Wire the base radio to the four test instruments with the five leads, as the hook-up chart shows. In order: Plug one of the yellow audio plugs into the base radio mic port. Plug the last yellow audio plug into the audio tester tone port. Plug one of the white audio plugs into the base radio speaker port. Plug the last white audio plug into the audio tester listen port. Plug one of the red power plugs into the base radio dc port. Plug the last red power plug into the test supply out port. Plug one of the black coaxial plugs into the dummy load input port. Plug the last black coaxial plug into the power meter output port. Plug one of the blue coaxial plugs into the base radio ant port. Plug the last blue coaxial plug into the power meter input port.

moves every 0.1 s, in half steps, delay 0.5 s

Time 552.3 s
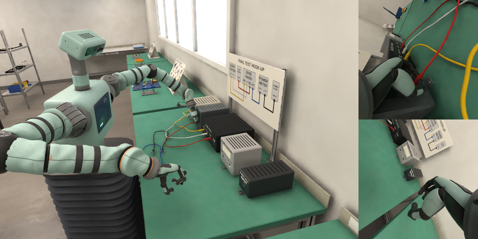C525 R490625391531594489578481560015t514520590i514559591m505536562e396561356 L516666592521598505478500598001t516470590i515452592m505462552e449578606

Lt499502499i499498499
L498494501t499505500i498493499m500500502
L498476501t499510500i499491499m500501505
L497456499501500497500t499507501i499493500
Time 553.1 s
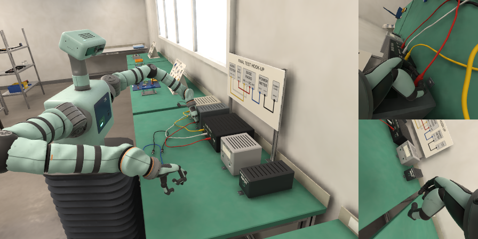C525 R490625391531594489578482560015t514520590i514559591m505536562e396561356 L516664592521598505478500597011t515477590i514444591m505462554e448576606

L495468498504500494500
L498486501501500497500m500500501
hold
L498496501
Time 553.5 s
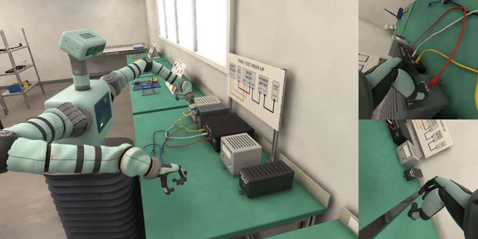C525 R490625391531594489578482560015t514520590i514559591m505536562e396561356 L515649592529595509477498597015t514480591i514441592m505463561e440565610

L497496499
hold
hold
hold
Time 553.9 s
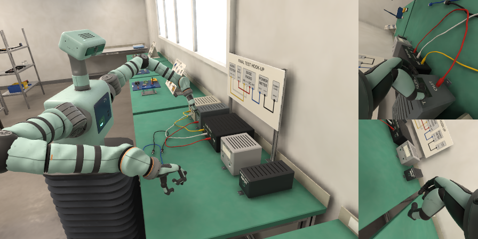C525 R490625391531594489578482560015t514520590i514559591m505536562e396561356 L515645592532594510477497597015t514480591i514441592m505463562e437562611

R503500523501508502500 L481478486
R507504551503518503500 L466460473501498497500e459482516
R507506572506526504500e570468513 L466458473497486497500e447484519
R510508586510530503500e584482516 L470464478492472497500e447490519
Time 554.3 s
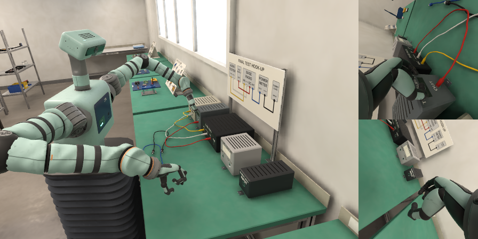C525 R490625391531594489578482560015t514520590i514559591m505536562e396561356 L515645592532594510477497597015t514480591i514441592m505463562e437562611

R515512591515532500500e594494521 L472466479487466494500
R515514591516532498500 L472468479485466495500
R512518590516532498500 L472468479483466496500e449502514
R511522588516532498500 L473468481483468496500e449508514
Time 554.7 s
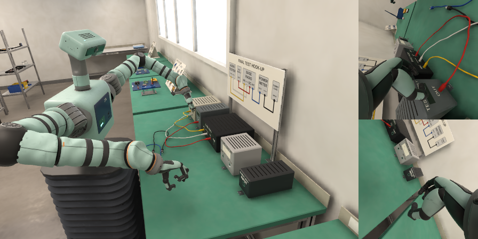C525 R492626401527595487585483551015t514520590i514559591m505536562e405556358 L510639587532594511473498596015t514480591i514441592m505463562e429559614

R513526587514534499500 L473468481484468498500e453508512
R511528588513534499500 L474468478486468497500
R510530586513532499500 L477474479489472500500
R512534584514532499500e593534592 L483478483494478500500
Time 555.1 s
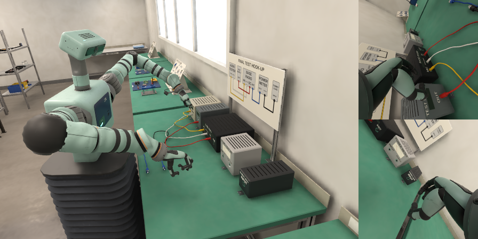C525 R495630421524597491594479527015t514520590i514559591m505536562e427555364 L504632583533594510449509585015t514480591i514441592m505463562e418558617

R513538583513532499500 L490486491496488500500
R513538583513532499500 L497494497498496501500
R510538580514532499500
R508540574514530499500
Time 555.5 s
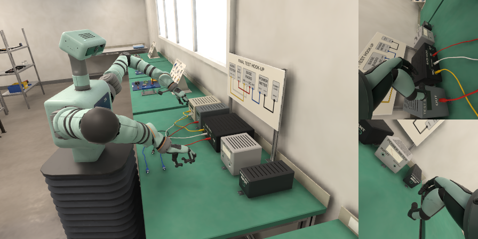C525 R498637441523597495597477500015t514520590i514559591m505536562e451560380 L499626579532594509431517570015t514480591i514441592m505463562e408559619

R507534562511524500500
R504524543507516502500e516524556
R500510522504508500500
hold
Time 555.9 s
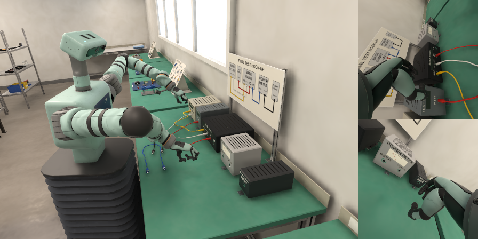C525 R502646459522598499594479474015t514520590i514559591m505536562e467570402 L498625578532594509427518566015t514480591i514441592m505463562e406560619

R497500497502500499500
hold
hold
hold
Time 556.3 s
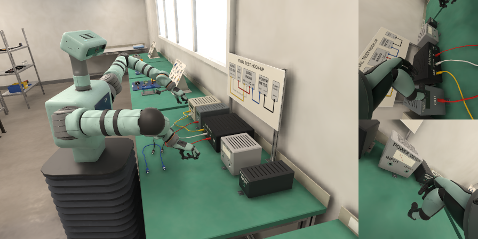C525 R503652470521598502590481460015t514520590i514559591m505536562e471576414 L498625578532594509427518566015t514480591i514441592m505463562e406560619

R499496498 L497496497
R500496496
hold
L499496496
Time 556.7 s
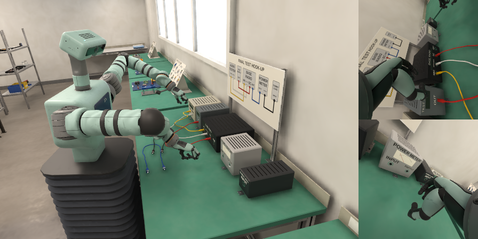C525 R503653470522598502590481460015t514520590i514559591m505536562e471576414 L498625578531595509427518566015t514480591i514441592m505463562e407560619

hold
hold
B497501502
B489505507
B477509515
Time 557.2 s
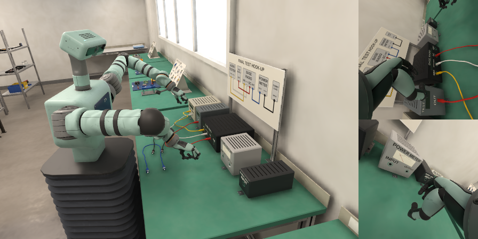C525 R503653469522598502590481460015t514520590i514559591m505536562e471576414 L498625578531595509427518566015t514480591i514441592m505463562e407560619

B466513523
B456517529
B448520533
B443521536
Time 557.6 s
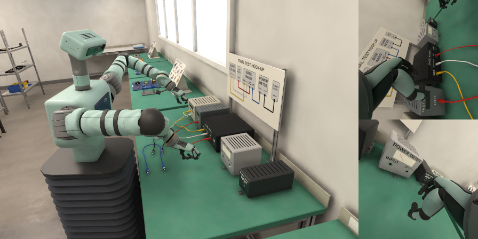C525 R503653470521598503590481461015t514520590i514559591m505536562e470576416 L497625578531595509427518566015t514480591i514441592m505463562e403560620

B442521538
B443521537
B447520535
B453517531
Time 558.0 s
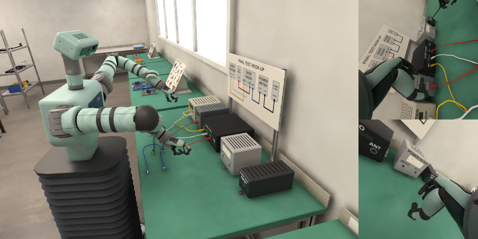C525 R487653486521598504593481468015t514520590i514559591m505536562e457576430 L473625593531594511422518560015t514480591i514441592m505463562e373560629

B462514525
B473511518
B485506510
hold
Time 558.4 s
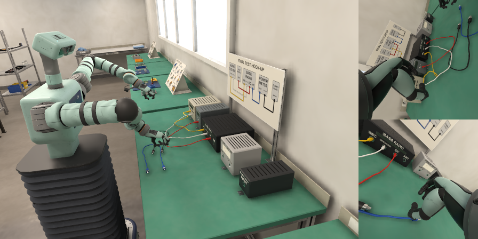C525 R462652507521598506596481478015t514520590i514559591m505536562e439576448 L435625612529594515416518551015t514480591i514441592m505463562e334560636

hold
hold
hold
hold
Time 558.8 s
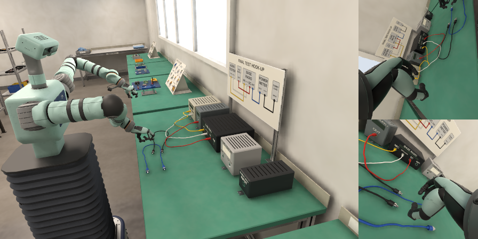C525 R444652518521597508597480485015t514520590i514559591m505536562e429576456 L411624621529594517413519545015t514480591i514441592m505463562e314559638

hold
hold
hold
hold
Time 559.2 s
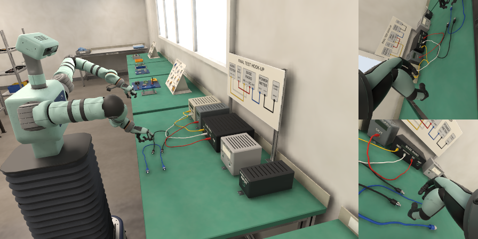C525 R446653518520598508597482485015t514520590i514559591m505536562e429576456 L413625621528595517412518545015t514480591i514441592m505463562e313560638

hold
R502510506493498505500
R508526516486496508500
R518542523486492508500
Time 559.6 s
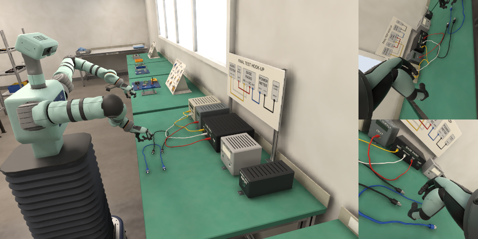C525 R445652518520598508597481485015t514520590i514559591m505536562e429576456 L411625621528594517412518545015t514480591i514441592m505463562e313560638

R524554527486490508500
R519548520481492512500
R511534511476494516500
R505526507475496518500
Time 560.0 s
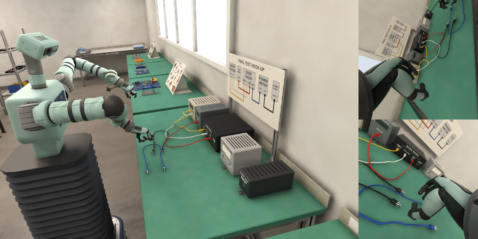C525 R446655519518598505598483487015t514520590i514559591m505536562e429578459 L412625621528594517412518545015t514480591i514441592m505463562e313560638

R502524506476496516500
R501526502485498510500
R499528498493500505500
R499524498
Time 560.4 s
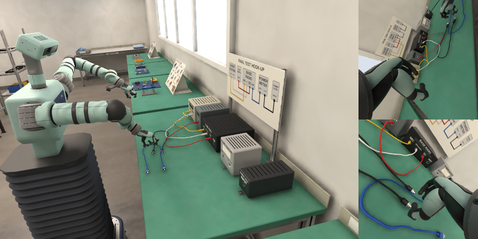C525 R450666524509599491599490494015t514520590i514559591m505536562e427585466 L412625621528595517412518545015t514480591i514441592m505463562e313560638

R499516498500498500500
hold
hold
hold
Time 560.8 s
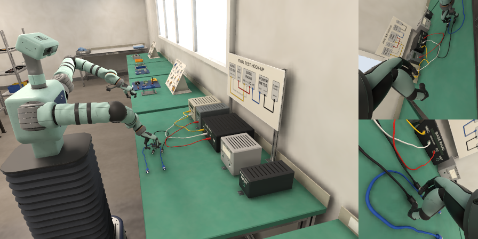C525 R451672525499597477600500497015t514520590i514559591m505536562e426590472 L412625621528594517412518545015t514480591i514441592m505463562e313560638

R499498498t500503500i500497500
Rt500505500i500495500
hold
Ri500495500
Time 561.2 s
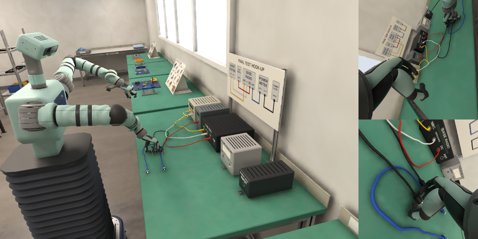C525 R451675525499597476600500498015t514520590i514559591m505536562e425592472 L412625621528594517412518545015t514480591i514441592m505463562e313560638

Rt500502500i500495500
hold
Rt500502500i500495500
Rt500498500i500499500
Rt501502498i501497498m500500499
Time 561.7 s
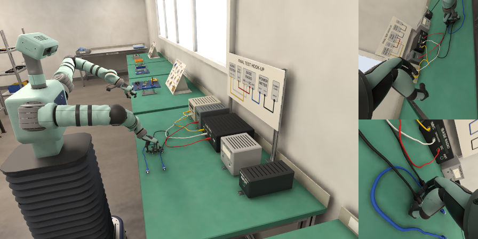C525 R451675525499597476600500498008t514524590i515554591m505536562e425592472 L412625621528595517412518545015t514480591i514441592m505463562e313560638

Rt501507496i501493496m500500497
Rt501511495i502491495
Rt501509497m500500497
Rt501510497i502491496m500500497
